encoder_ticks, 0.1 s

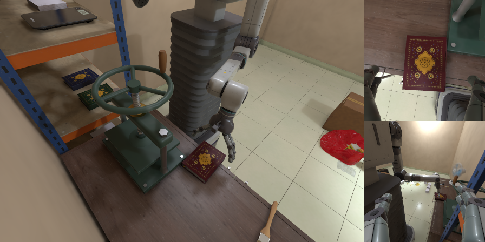R joints 14 35 -5 123 118 -89 30, 375 -108 495, -27 93 -23, 94 31 13, 126, tips 0 -75 146, 12 74 147, -12 74 147. L joints -4 3 18 96 7 -72 79, 435 470 82, 34 6 -94, 11 -99 -2, 126, tips 0 91 135, 12 -90 136, -12 -90 136. Torso joints 431. Camera 838 662 659, -52 -47 -72, -72 69 7
2205,2446,1995,3452,3391,1034,2394,126,0,-75,146,12,74,147,-12,74,147,2003,2077,2247,3137,2122,1225,2942,126,0,91,135,12,-90,136,-12,-90,136,431

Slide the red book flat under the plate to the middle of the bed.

2205,2446,1994,3451,3391,1034,2394,126,0,-75,146,12,74,147,-12,74,147,2003,2076,2246,3128,2121,1234,2941,126,0,91,135,12,-87,138,-12,-86,138,431
